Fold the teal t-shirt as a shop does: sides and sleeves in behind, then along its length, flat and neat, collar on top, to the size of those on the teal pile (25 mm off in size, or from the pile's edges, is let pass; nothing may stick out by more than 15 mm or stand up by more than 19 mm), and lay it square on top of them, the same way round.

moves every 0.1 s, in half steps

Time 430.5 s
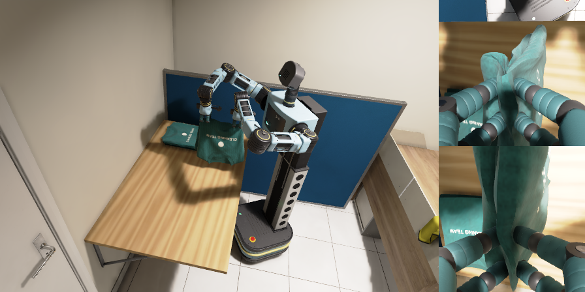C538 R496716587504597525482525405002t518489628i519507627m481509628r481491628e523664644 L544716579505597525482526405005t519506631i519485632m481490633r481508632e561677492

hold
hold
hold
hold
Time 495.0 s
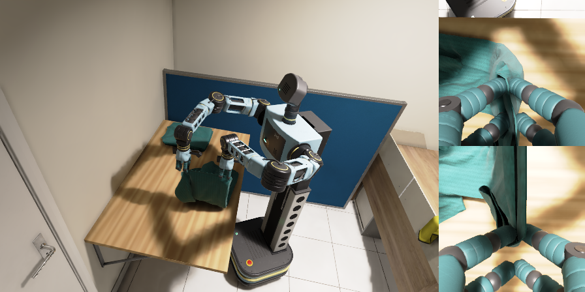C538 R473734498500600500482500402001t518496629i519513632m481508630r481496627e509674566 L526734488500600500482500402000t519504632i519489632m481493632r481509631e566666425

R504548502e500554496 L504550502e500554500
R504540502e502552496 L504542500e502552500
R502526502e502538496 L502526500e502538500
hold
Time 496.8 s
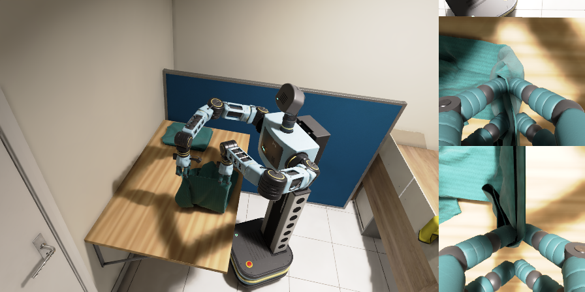C538 R473742498500600500482500402001t518496629i519513632m481508630r481496627e508682566 L526742488500600500482500402000t519504632i519489632m481493632r481509631e564675423

R508498523 L508500521 B505508500
R508498523 L508500523 B505509500
R508498525 L508500525 B506509500
R508500529 L508500529 B506510500
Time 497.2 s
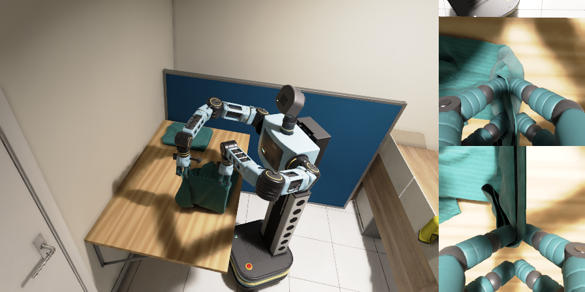C538 R473742497500600500482500402001t518496629i519513632m481508630r481496627e507682567 L526742488500600500482500402000t519504632i519489632m481493632r481509631e562674422

R509500531 L509500531 B507511500
R509500533 L509498533 B507511500
R511498533 L511498533 B507511500
R511498535 L511498535 B508512500
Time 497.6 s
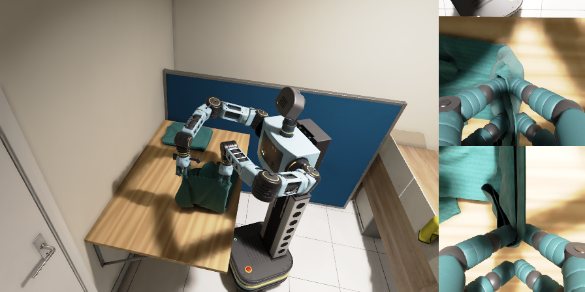C538 R473742497500600500482500402001t518496629i519513632m481508630r481496627e505682567 L526742488500600500482500402000t519504632i519489632m481493632r481509631e558674420

R511498537 L511500537 B508513500
R511498537 L511500537 B508513500
R511500537 L511500537 B509514500
R513498539e505496537 L513498539 B509514500
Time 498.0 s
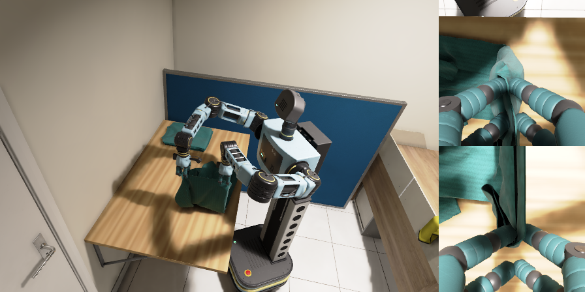C538 R473742497500600500482500402001t518496629i519513632m481508630r481496627e504681568 L526742488500600500482500402000t519504632i519489632m481493632r481509631e554673418

R513500541e507492537 L513498539 B509514499
R513498541 L513498539 B509514500
R514498543 L513500541 B510515500
R513498541 L513500541 B509515500
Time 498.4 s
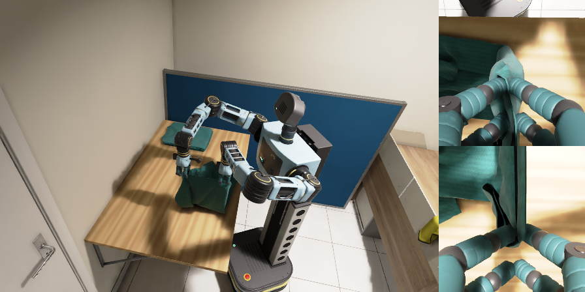C538 R473742498500600499482499402001t518496629i519513632m481508630r481496627e504680568 L526742488500600500482500402000t519504632i519489632m481493632r481509631e549673417

R513498539 L513500541 B509515500
R513500541 L513498541 B509515500
R513498541 L513498541 B510515500
R513500541 L513498541 B510515500
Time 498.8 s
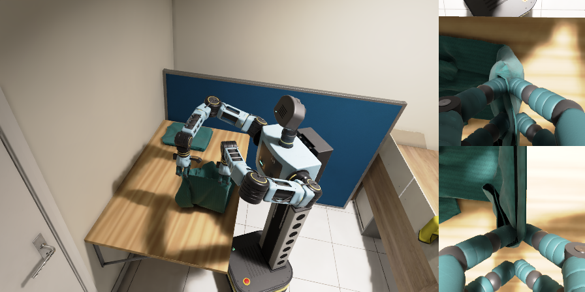C538 R473742497500600499482499402001t518496629i519513632m481508630r481496627e504681568 L526742488500600500482500402000t519504632i519489632m481493632r481509631e546672416

R513500541 L513500539 B509515500
R513500541 L513500539 B509515500
R513498539 L515498539 B509514500
R513496537 L513498539 B509514500
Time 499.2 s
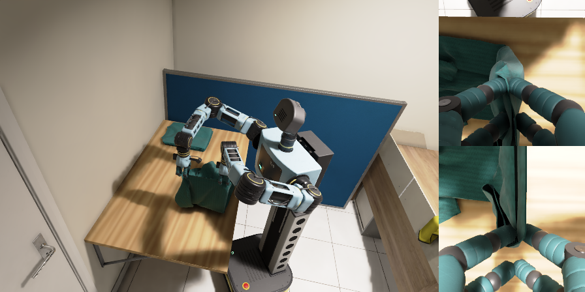C538 R473742497500600500482499402001t518496629i519513632m481508630r481496627e505682567 L526742488500600500482500402000t519504632i519489632m481493632r481509631e542672415

R511498537 L511498537 B508513499
R511498537 L511500535 B508513499
R513498535 L513500535 B508513500
R511498533 L511500533 B508512500
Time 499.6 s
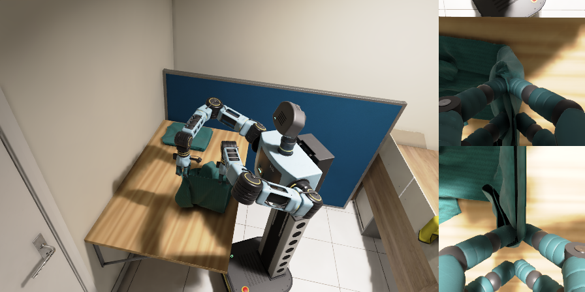C538 R473742498500600499482499402001t518496629i519513632m481508630r481496627e506683567 L526742488500600500482500402000t519504632i519489632m481493632r481509631e540672414

R511500531 L511498531 B508511500
R509500531e516498523 L509498531 B507511500
R509500531e516500523 L509498531 B506511500
R510496527 L510498527 B506510500
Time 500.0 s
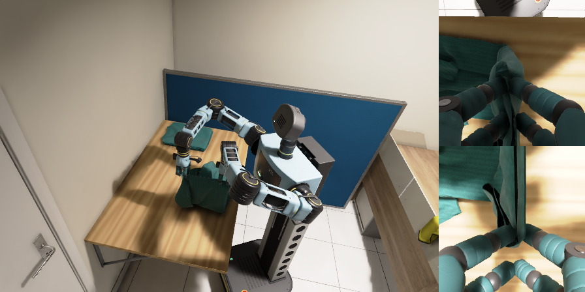C538 R473742498500600499481499402001t518496629i519513632m481508630r481496627e508683566 L526742488500600500482500402000t519504632i519489632m481493632r481509631e538673414

R512498525 L512498523 B506509500
R508498523 L508500523 B505508500
R506500521 L506500521 B505508500
R506498519 L506500519 B504507500
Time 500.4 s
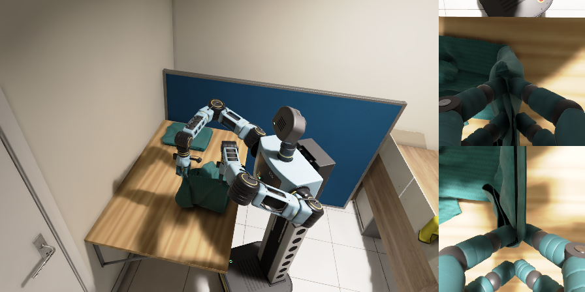C538 R473742498500600500482500402001t518496629i519513632m481508630r481496627e509684565 L526742488500600500482500402000t519504632i519489632m481493632r481509631e537673414

R507498515 L509498515 B504506500
R507498513 L509498513 B503505500
R507498513 L507498513 B503504500
R505498510 L505500508 B502503500
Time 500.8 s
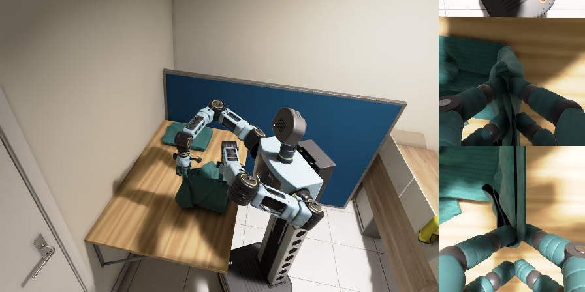C538 R473742498500600500481500402001t518496629i519513632m481508630r481496627e511685565 L526742488500600500482500402000t519504632i519489632m481493632r481509631e536673414

R505498506 L505500506 B502502500
R504498504 L504500504 B501502500
hold
hold
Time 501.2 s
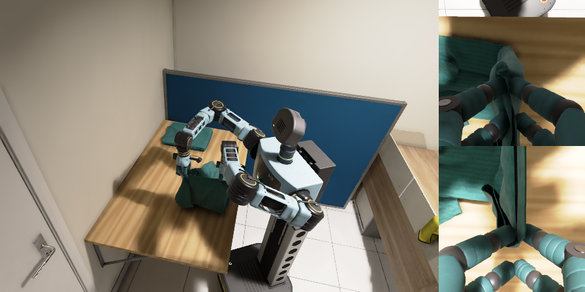C538 R473742498500600500482500402001t518496629i519513632m481508630r481496627e511685565 L526742489500600500482500402000t519504632i519489632m481493632r481509631e536673414

hold
hold
hold
hold
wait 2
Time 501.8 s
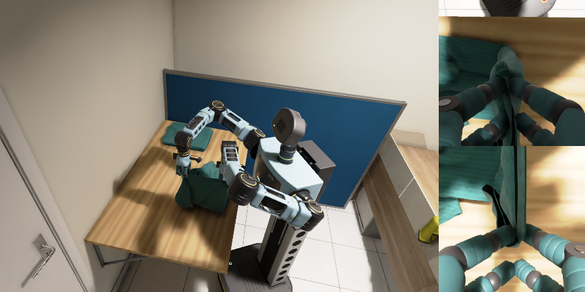C538 R473742498500600500481500402001t518496629i519513632m481508630r481496627e511685565 L526742489500600500482500402000t519504632i519489632m481493632r481509631e536673414

R501504490 L501504490
R500508480500498500500 L500508480
R497514470 L497514470
R495516463 L495516463
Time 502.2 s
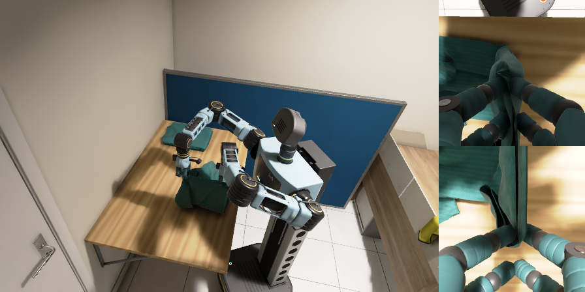C538 R473744496500600500482500402001t518496629i519513632m481508630r481496627e509685563 L525744486500600500482500402000t519504632i519489632m481493632r481509631e536673412

R495520459 L495520459
R496524457 L496522457
R496526453 L496526453
R494528449 L494528451
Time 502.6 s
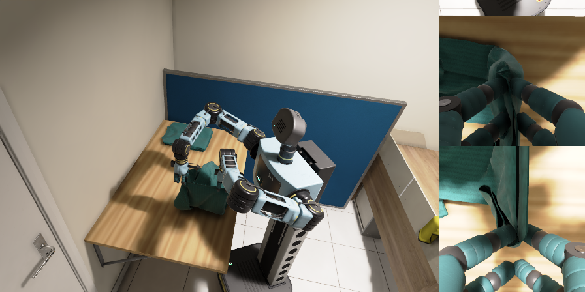C538 R471748489500600500482500402001t518496629i519513632m481508630r481496627e505685557 L524748479500600500482500402000t519504632i519489632m481493632r481509631e536674405

R492530447 L492532447
R493534445 L493534445
R493536445 L493536443
R493538443e474504446 L493538443
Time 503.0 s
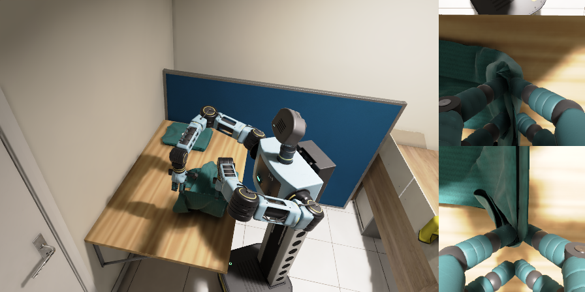C538 R470754480500600500482500402001t518496629i519513632m481508630r481496627e500686549 L522754470500600500482500402000t519504632i519489632m481493632r481509631e536676398

R493540443 L493542443
R493542443 L493544443
R493544443 L493544443
R493546443 L493546443
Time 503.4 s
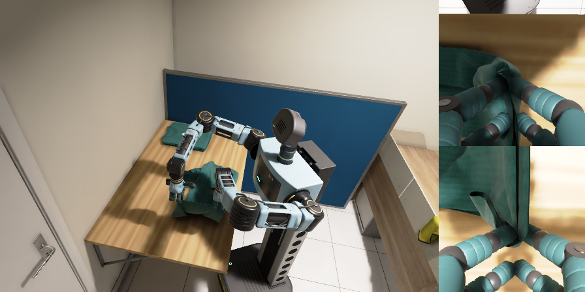C538 R468761470501600500482500402001t518496629i519513632m481508630r481496627e496688539 L521761461500600500482500402000t519504632i519489632m481493632r481509631e537679391

R493548443500500502500 L493550443
R493550443502500502500 L493552443
R495552443 L495554443502498500500
R495554445502500500500 L495554443
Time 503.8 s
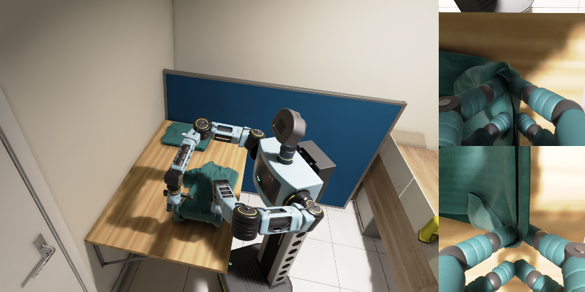C538 R466770460500600501482501402001t518496629i519513632m481508630r481496627e493692528 L519770451500600501482501402000t519504632i519489632m481493632r481509631e538682384

R496556448502500500500 L497554446504500500500
R496556450502500500500 L496556448504500500500
R496554451504500500500e502532430 L496556451504500500500
R496554453e506532432 L498556454504500500500
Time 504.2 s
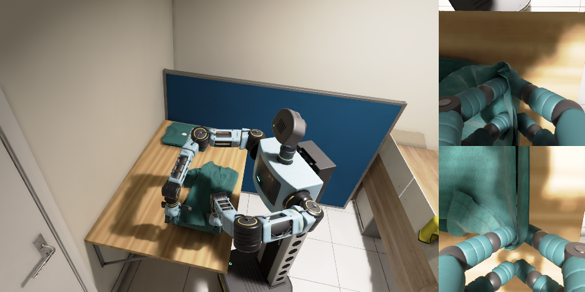C538 R465780452501600503482503402001t518496629i519513632m481508630r481496627e493699517 L518780442501600503482503402000t519504632i519489632m481493632r481509631e540687378

R498554458504500500500 L498554458
R497552460 L497552460504500500500
R499550464504500502500 L499552464504500498500
R499548468504500502500 L499550468504500498500
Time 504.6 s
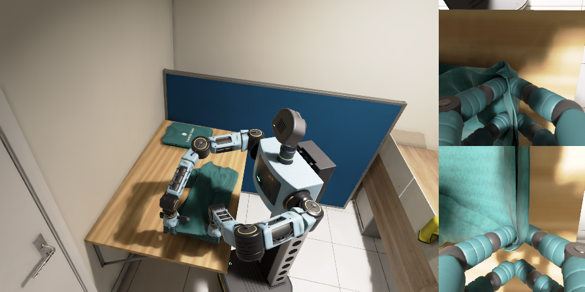C538 R464789444502600505482506402001t518496629i519513632m481508630r481496627e494705506 L517789435501600506482506402000t519504632i519489632m481493632r481509631e541692373

R500548472506500501500 L499548470504500498500
R500546474506500501500 L500546474506500501500
R500542476506500501500 L500542476506500501500
R500540478506500501500 L500540478506500501500e518544475
